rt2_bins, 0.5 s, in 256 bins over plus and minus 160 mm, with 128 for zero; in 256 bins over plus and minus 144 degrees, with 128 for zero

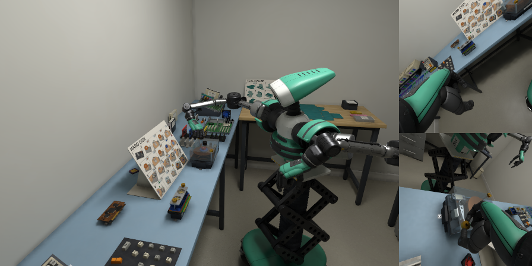R 446 -417 107, -1 -1 -100, -42 91 0, 9, tips 18 29 106, 18 62 107, 7 43 73, -10 41 65, -21 39 59. L 330 403 224, -1 0 -100, -87 50 1, 21, tips 15 -22 125, 15 -72 126, 7 -43 74, -10 -40 66, -21 -39 60. Base. Camera 834 1079 762, -24 -90 -37, -96 26 -2

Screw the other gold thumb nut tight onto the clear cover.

0 128 127 128 128 128 81 255 128 131 128 128 125 127 128 128 124 128 128 125 128 128 126 128 128 128 128 128 128 200 128 128 128 128 128 128 128 128 128 128 128 128 128 128 128 128 128 128
